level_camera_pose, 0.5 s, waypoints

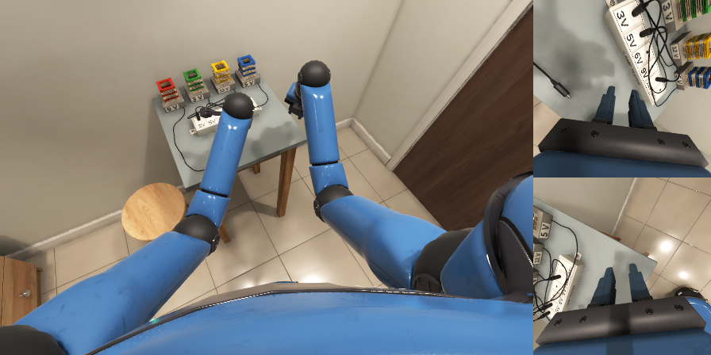R 101 595 608, -7 91 40, 87 25 -42, 26. L -105 614 566, -17 84 52, 27 -47 84, 26. Camera 1501, 0 86 51, 100 0 0
R525649402493591540587525458026 L474653391483584552527453584026

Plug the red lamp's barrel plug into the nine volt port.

L470657377507594535476468592026
